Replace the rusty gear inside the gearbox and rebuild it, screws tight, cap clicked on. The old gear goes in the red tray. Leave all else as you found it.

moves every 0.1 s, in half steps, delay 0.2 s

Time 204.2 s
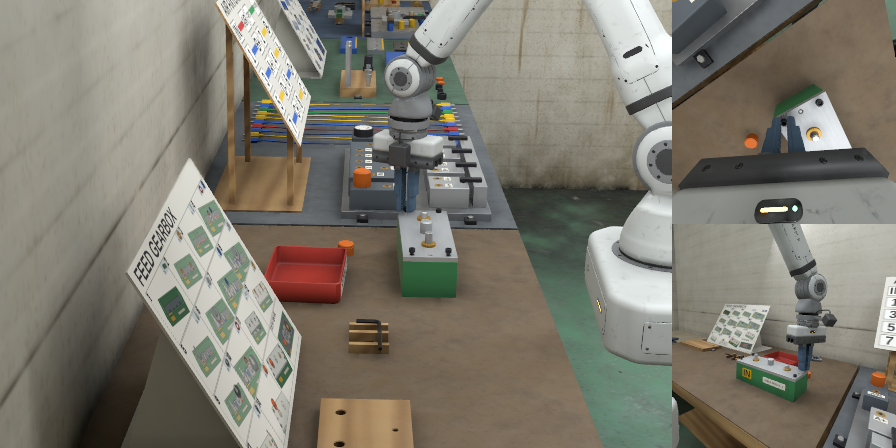C518 R531648707500600500597500475008e584519678

R498500502500380500500
R498500502500380500500
R496500502500382500500
R496500502500382502500
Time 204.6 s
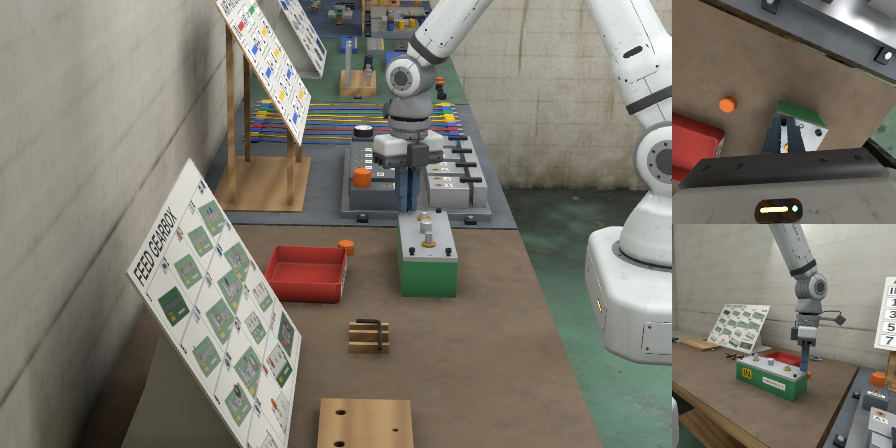C518 R531648707500600500580500561008e584519678

R496500502500382502500
R496500502500382502500
R496500500500380502500
R496500500500380502500
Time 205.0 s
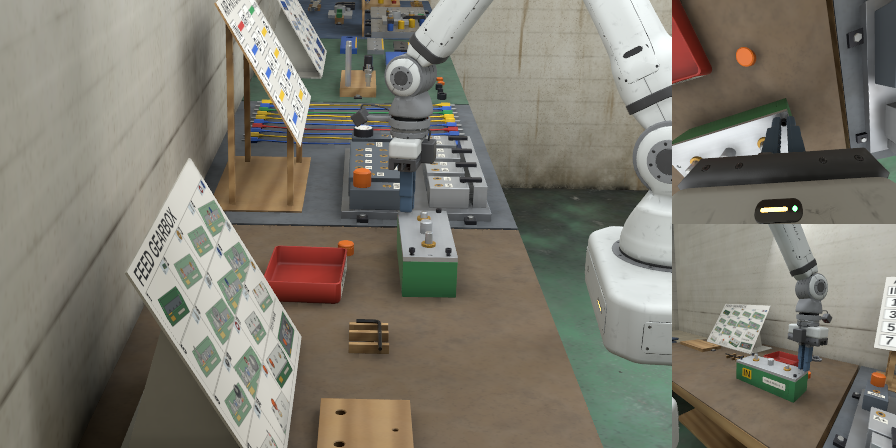C518 R532648708501600500503500600008e584520678

R496500500500382502500
R496500498500382502500
R496500498500382500500
R496500498500382500500
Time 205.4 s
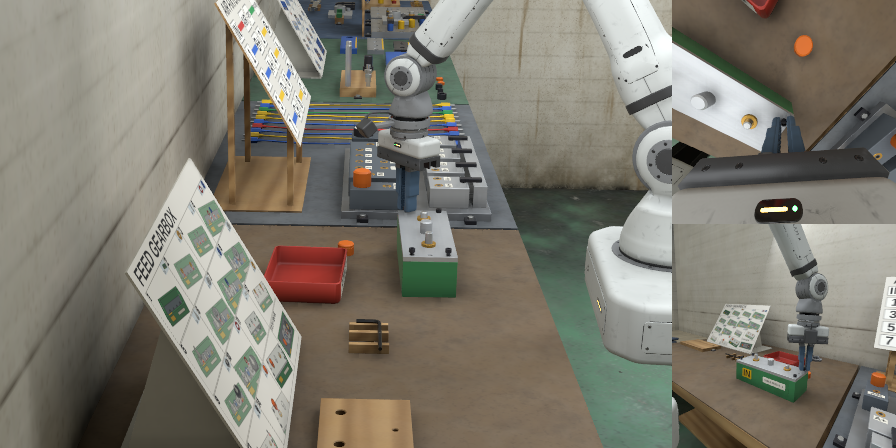C518 R531648708500600500424500565008e584519678

R496500498500382502500
R498500498500380502500
R498500498500380500500
R498500498500390500500
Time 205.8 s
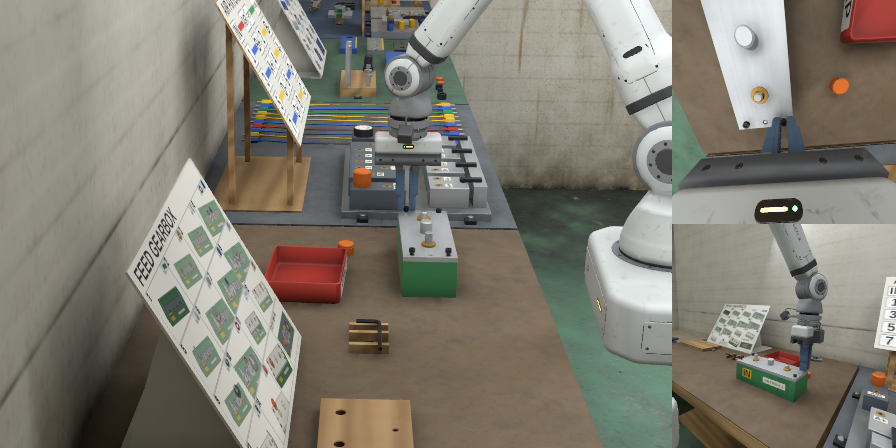C518 R531648708500600500402500481008e584519678

R500500498498432500500
R500500498498476500500
R500500498500496500500
hold
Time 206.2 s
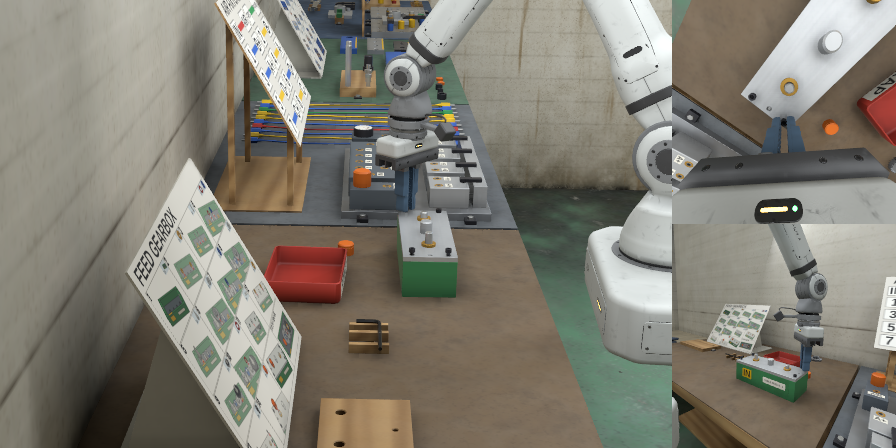C518 R531648708500600500433500426008e584519678

hold
R500500498500550500510
R500500498500600500508
R500500498500618500500
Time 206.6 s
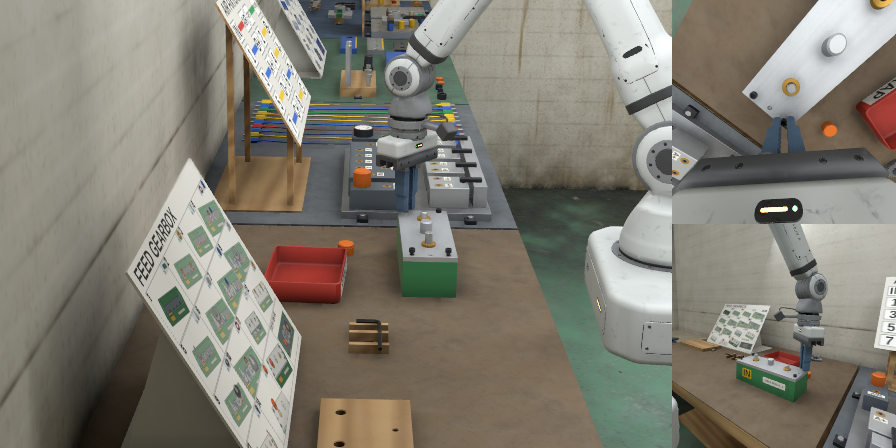C518 R531648708500600500430500428008e584519678

R500500498500620502500
R500500500500620502500
R500500500498620500500
R500500500498620500500
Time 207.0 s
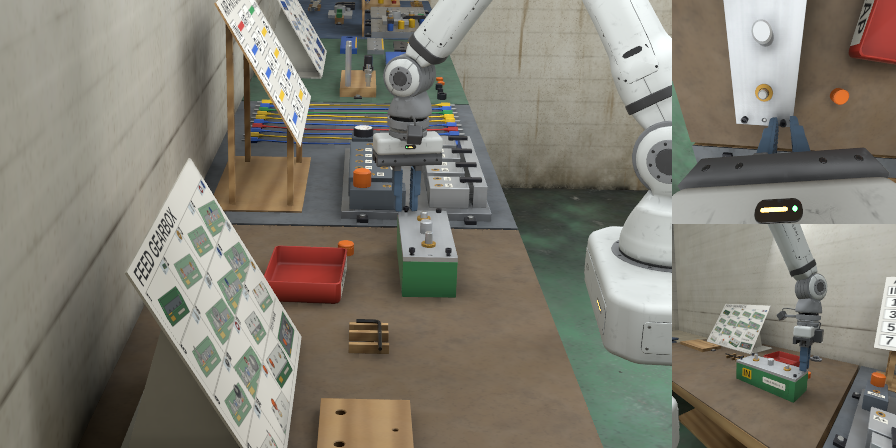C518 R531648708500600501400500508016e584519678

R500500500500618500500
R500500500500618500500
R500500500500618500500
R500500500500618500500
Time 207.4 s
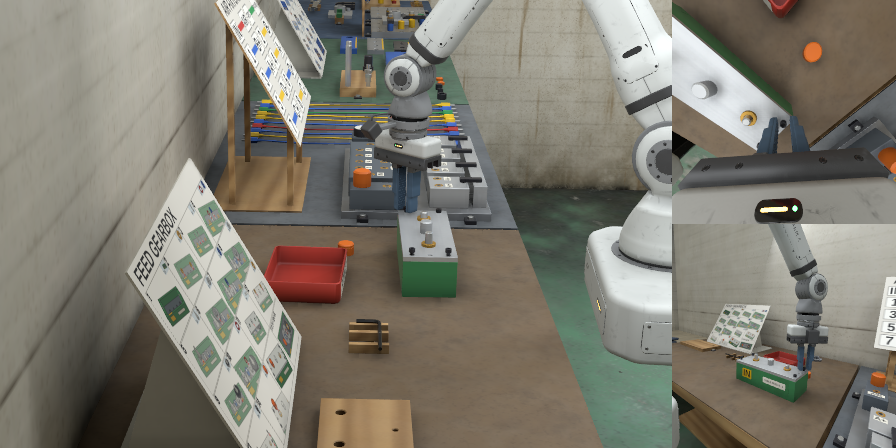C518 R531648708500600500444500583016e584519678

R500498500500618500500
R500498500500620500500
R500500500500620500500
R500500500498618500500
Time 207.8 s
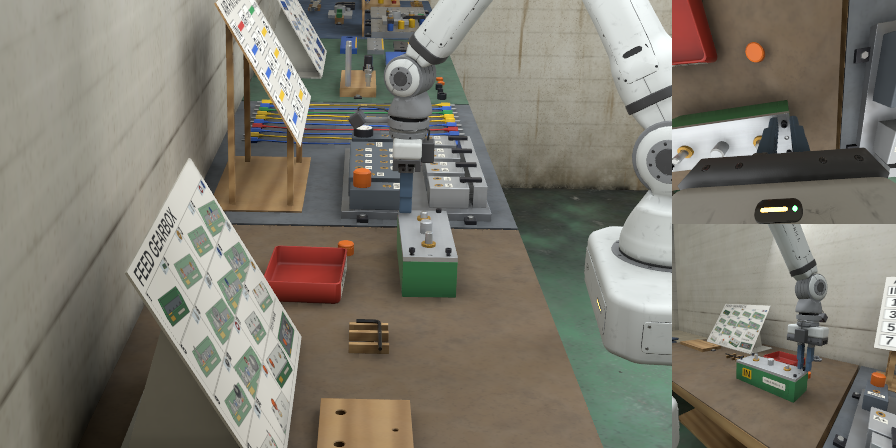C518 R531648708500600500530500595016e584519678

R500500500498618500500
R500500500500618500500
R500500500500618500500
R500500500500618500500
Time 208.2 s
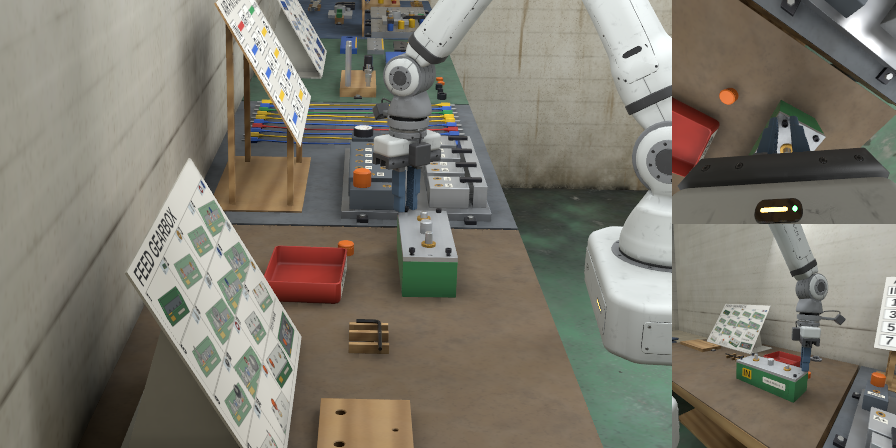C518 R531648708500600500593500536016e584520678

R502500500500620500500
R500500500500620500500
R500498500500618500500
R500498500500618500500
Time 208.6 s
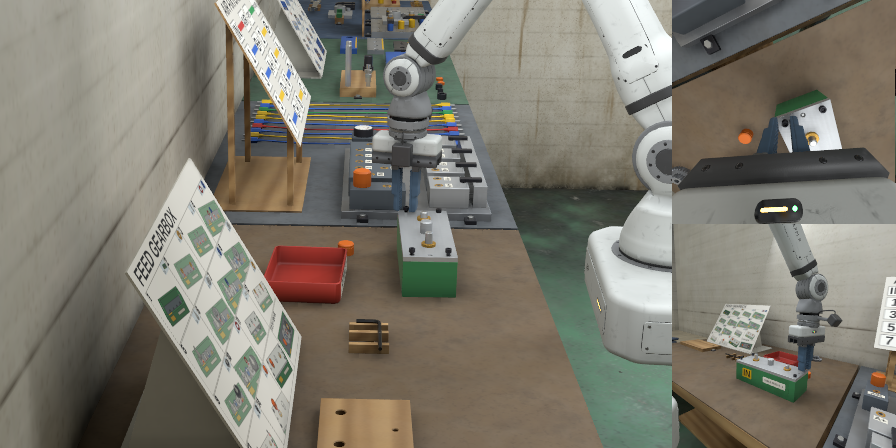C518 R531648708500600500586500449016e584520678

R500500500500618500500
R500500500500618500500
R500500500500602500484
R500500500502520500500
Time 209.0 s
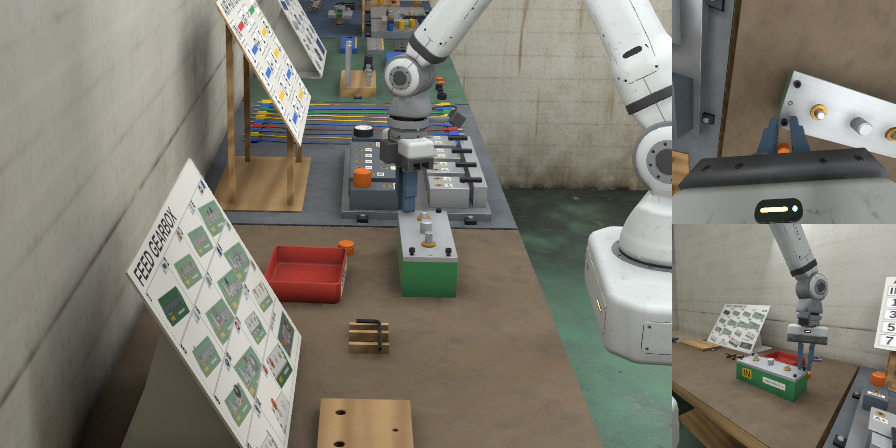C518 R531648708500600500515500401016e584520678

R502500500502430500500
R500498500500390500500
R500498500500382500500
R500500502500380500500
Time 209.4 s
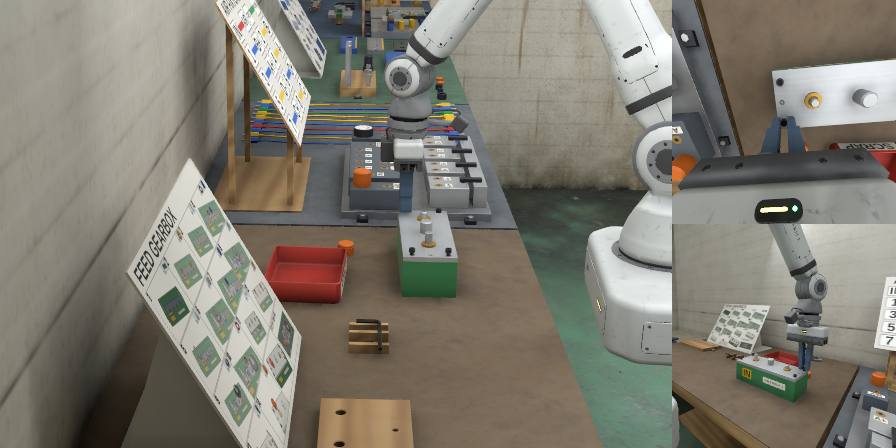C518 R531648708500600500520500402008e584519678

R500500502500380500500
R500500502500382500500
R500500502500382500500
R500500502500382500500
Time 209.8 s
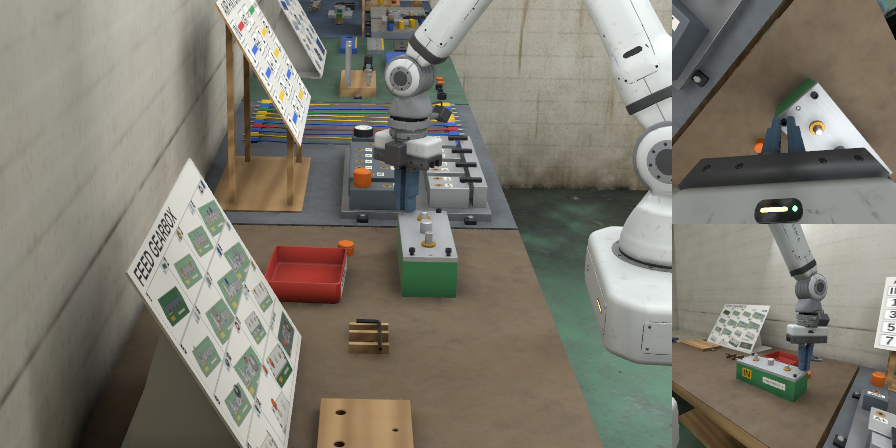C518 R531648707500600500589500455008e584519678

R498500504502382500500
R498500504502380500500
R498500502500380500500
R496500502500382502500
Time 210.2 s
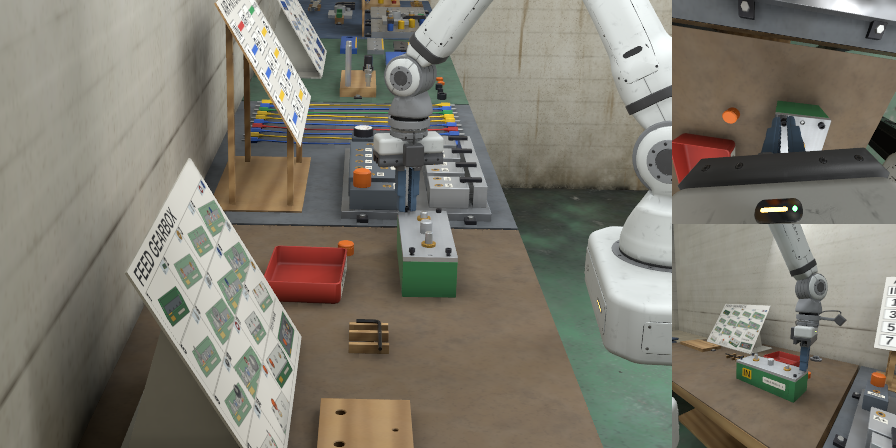C518 R531648707500600500591500541008e584519678

R496500502500382502500
R496500502500382502500
R496500502500382502500
R496500500500380502500
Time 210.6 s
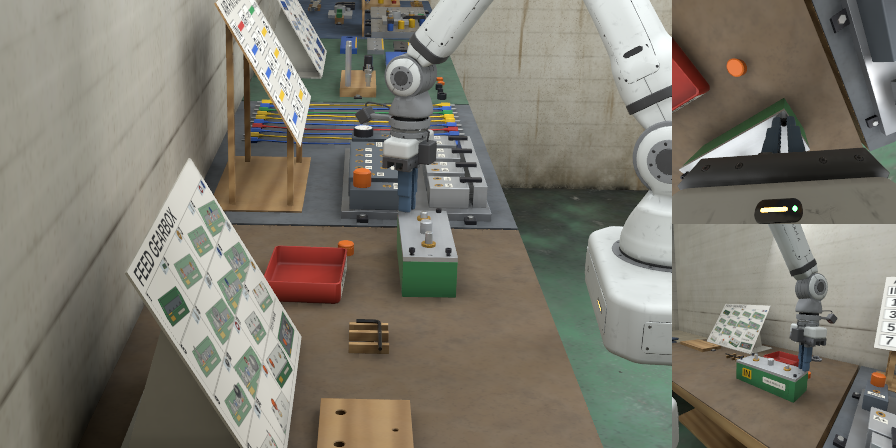C518 R532648708501600499525500597008e584519678

R496500500500380502500
R496500500500382502500
R496500498500382502500
R496500498500382502500
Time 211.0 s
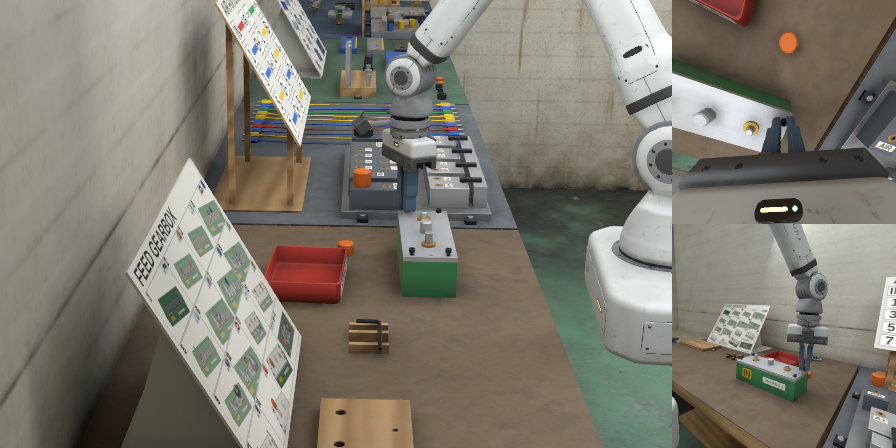C518 R532648708500600500440501580008e584519678

R496500498500382500500
R496500498500380500500
R498500498500380502500
R498500498500382502500
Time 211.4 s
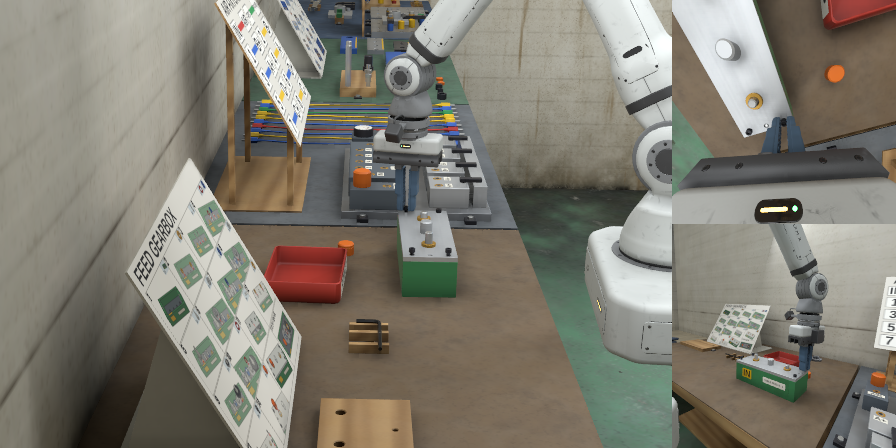C518 R531648708501600500400501503008e584520678

R498500498500390500500
R500500498500430500500
hold
hold
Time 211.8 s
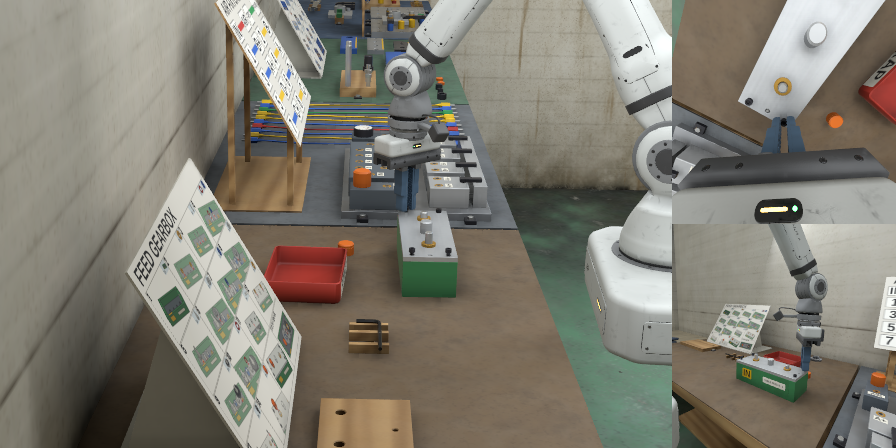C518 R531648708500600501430501428008e584519678

R500500498498500500500
hold
hold
R500500498500550500510
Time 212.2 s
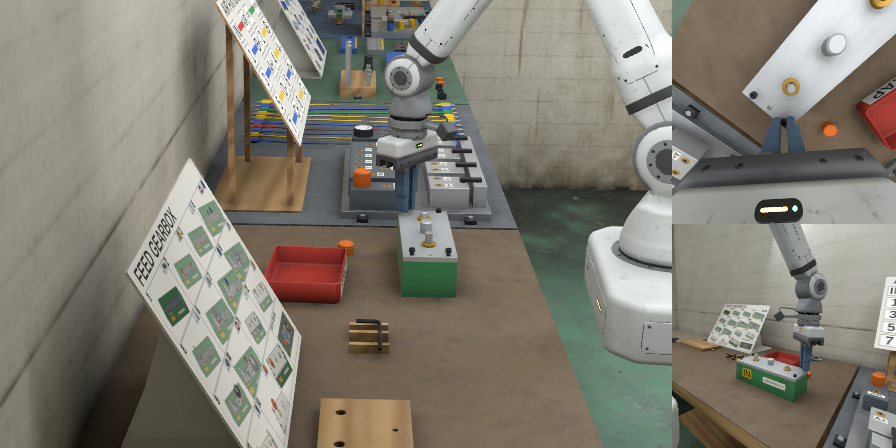C518 R531648708500600500433500425008e584519678

R500500498500600500508
R500500498500618500500
R500498500500620500500
R500498500500620500500
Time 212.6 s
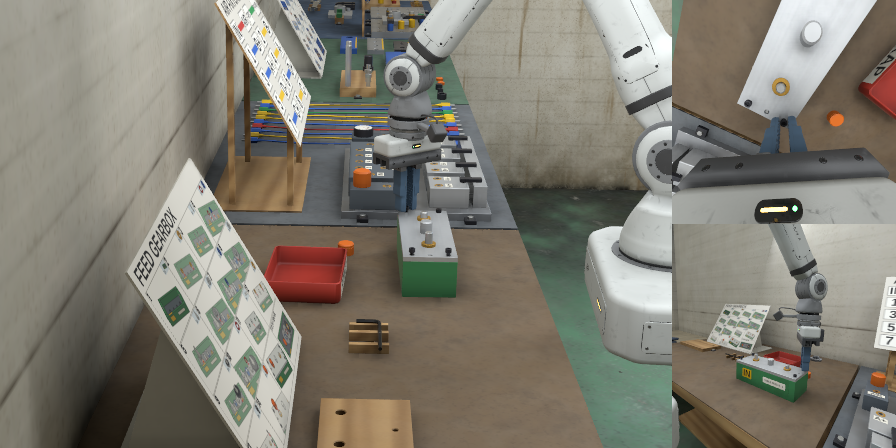C518 R531648708500600500407500464018e584519678

R500500500500618502500
R500500500500618502500
R500500500500620500500
R500500500500620500500
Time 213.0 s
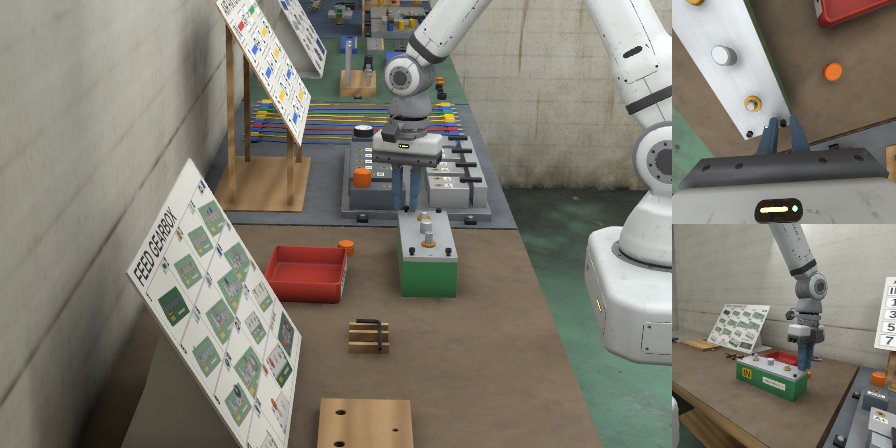C518 R531648708500600500414500551016e585519678

R500500500500618500500
R500500500498618500500
R500500500498618500500
R500500500500618500500
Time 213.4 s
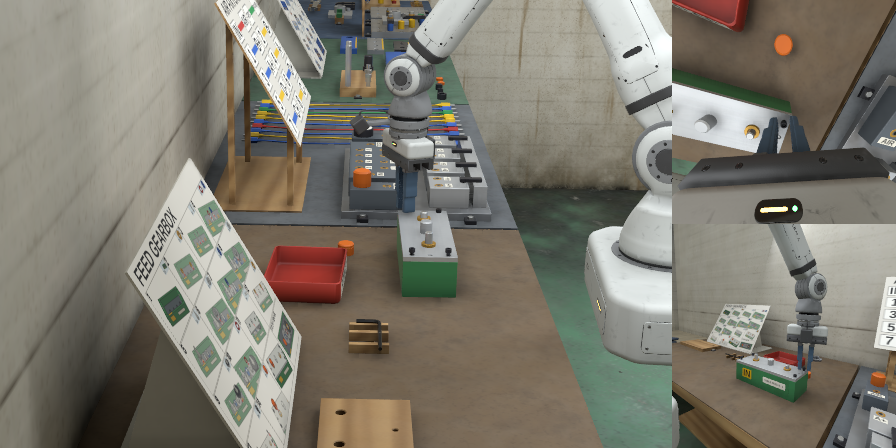C518 R531648708500600500486500599016e584519678

R500498500500618500500
R500498500500618500500
R500500500500620500500
R500500500500620500500
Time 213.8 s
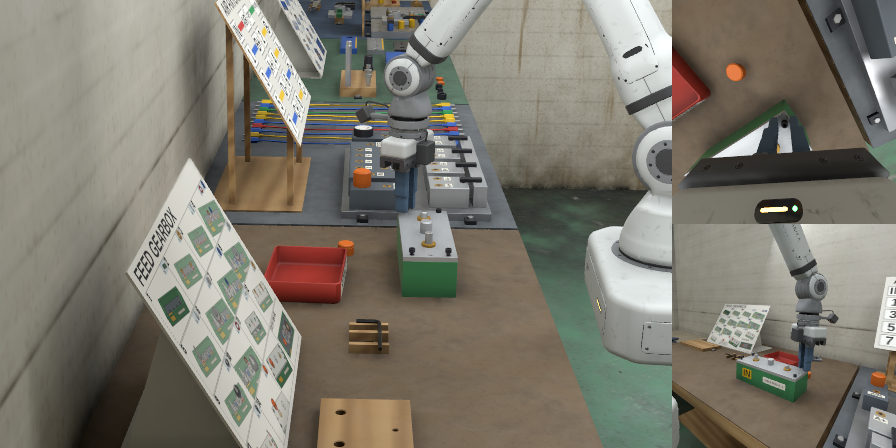C518 R531648708500600500568500573016e584519678

R502500500500618500500
R502500500500618500500
R500500500500618500500
R500500500500618500500
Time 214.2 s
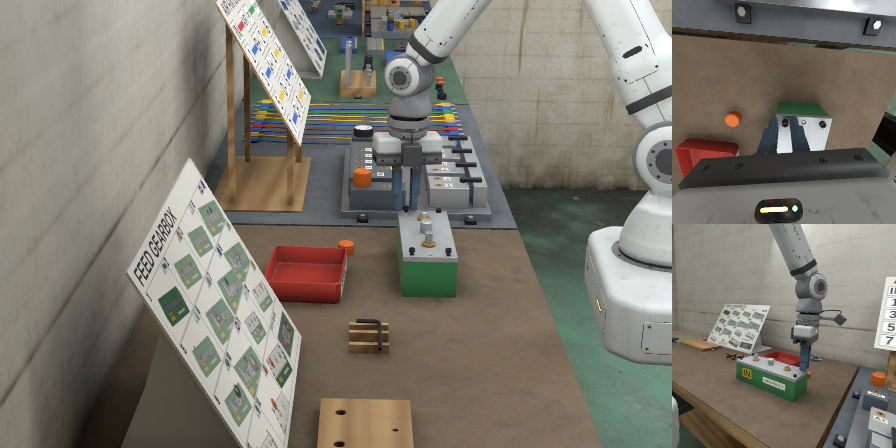C518 R531648708500600500600500492016e584519678

R500500500500620502500
R500500500500620502500
R500498500500618500500
R500498500500618500500
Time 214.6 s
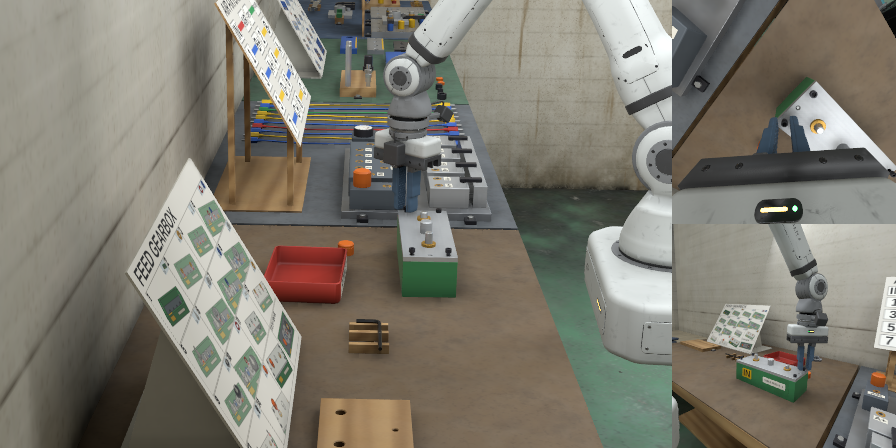C518 R531648708500600500556500417016e584519678

R500500500500602500484
R500500500500520500500
R500500500500430500500
R500500500500388500500
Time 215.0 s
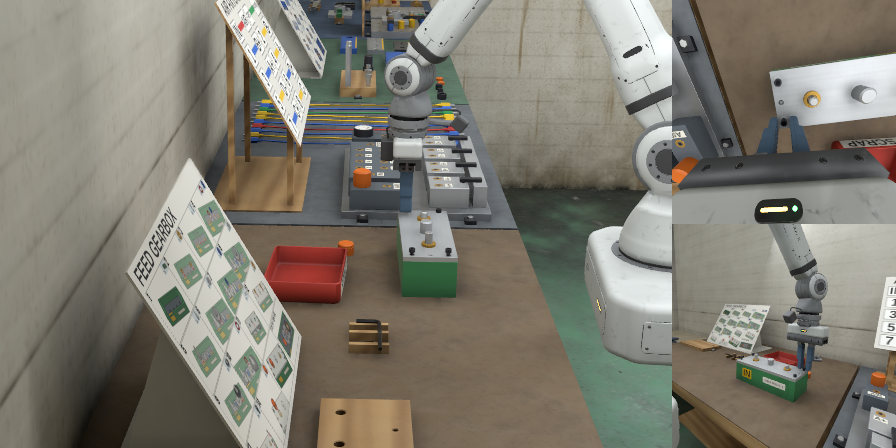C518 R531648708500600500484500401016e584519678

R500500500500382500500
R500500502500382500500
R500500502500380500500
R500500502500380500500
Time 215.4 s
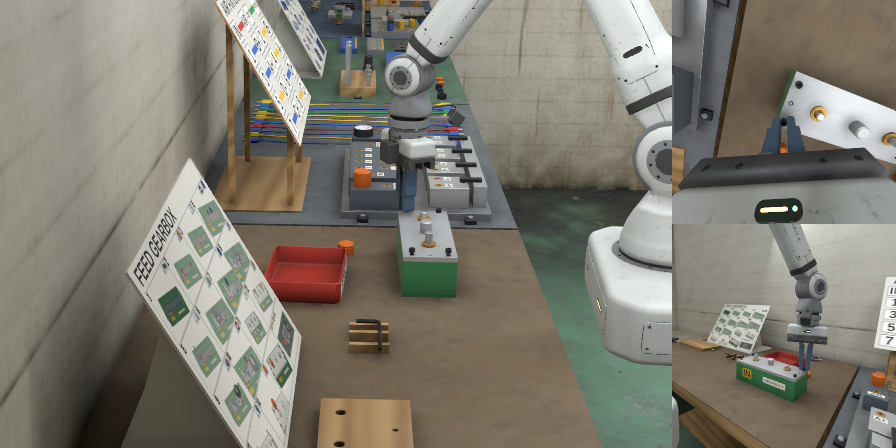C518 R531648707500600500560500420008e584519678

R500500502500382500500
R498500502502382500500
R498500504502382500500
R498500504500382500500
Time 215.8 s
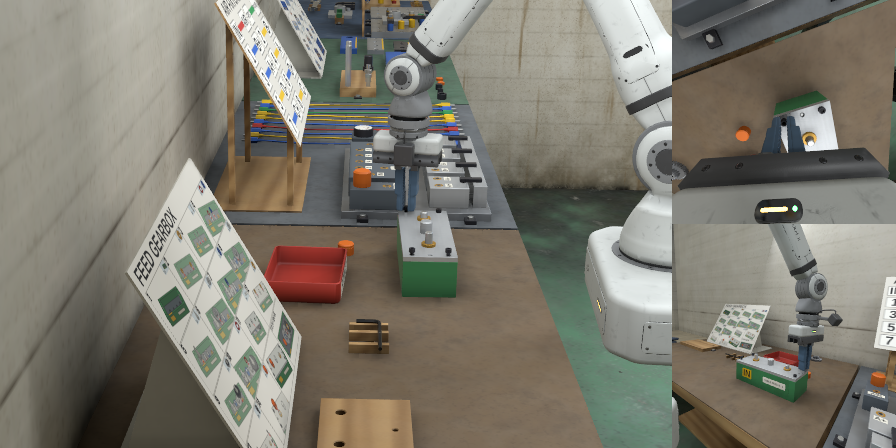C518 R531648707500600500600500497008e584519678

R498500502500380500500
R496500502500380502500
R496500502500382502500
R496500502500382502500
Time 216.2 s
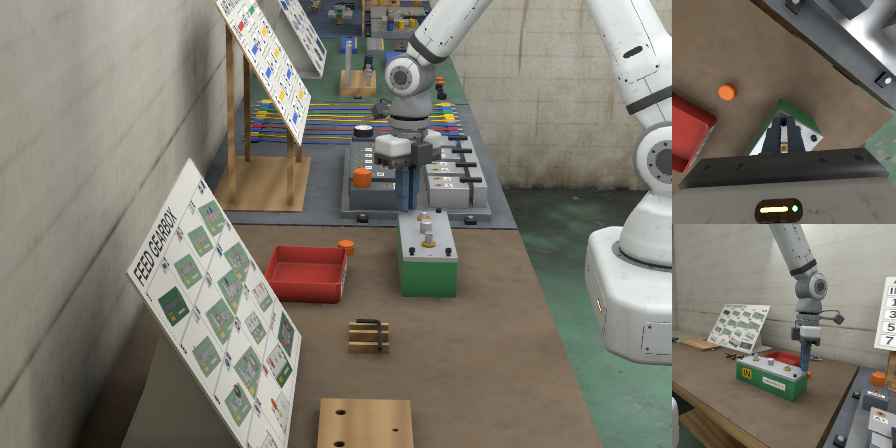C518 R531648707501600500564500577008e585519678

R496500502500382502500
R496500500500382502500
R496500500500380502500
R496500500500380502500
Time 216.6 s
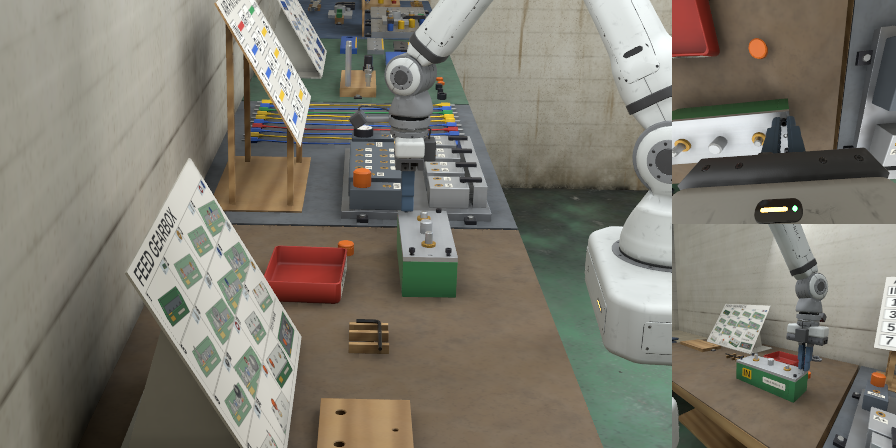C518 R532648708500600500481500598008e585519678

R496498498500382500500
R496498498500382500500
R496498498500382502500
R498498498500382502500
